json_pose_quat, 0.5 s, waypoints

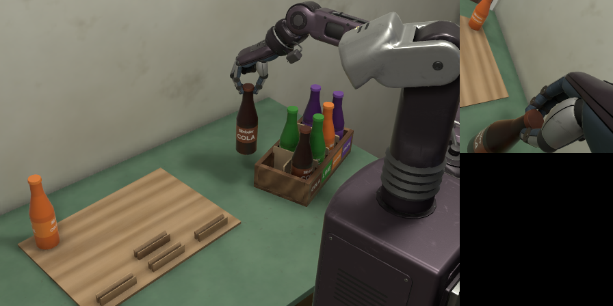R 581 -351 263, 8 -1 -100, 85 52 7, 15, tips 12 25 104, 20 53 106, 5 53 105, -8 35 48, -18 35 43. Base. Camera -159 553 915, 54 -62 -58, -75 -66 1
{"arm": {"position": [0.581, -0.351, 0.263], "rotation": [0.039, 0.491, 0.870, 0.016], "gripper": 0.015, "thumb": [0.012, 0.025, 0.104], "index": [0.020, 0.053, 0.106], "middle": [0.005, 0.053, 0.105], "ring": [-0.008, 0.035, 0.048], "little": [-0.018, 0.035, 0.043]}, "base": [0.000, 0.000, 0.000]}

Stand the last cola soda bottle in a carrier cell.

{"arm": {"position": [0.524, -0.400, 0.264], "rotation": [0.035, 0.406, 0.913, 0.018], "gripper": 0.000, "thumb": [0.015, 0.046, 0.096], "index": [0.018, 0.040, 0.102], "middle": [0.005, 0.043, 0.101], "ring": [-0.008, 0.036, 0.047], "little": [-0.018, 0.036, 0.043]}}
